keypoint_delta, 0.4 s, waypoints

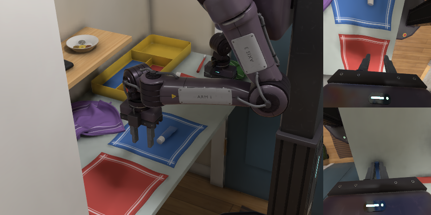R 186 982 1558, 0 100 0, -88 0 48, 13. L -82 853 1113, 0 100 0, 88 0 -48, 40. Base. Camera 995, -2 55 83, 100 3 0

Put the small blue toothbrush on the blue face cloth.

R498475497495501502503501498 L500500500500500500500500500 B500500500
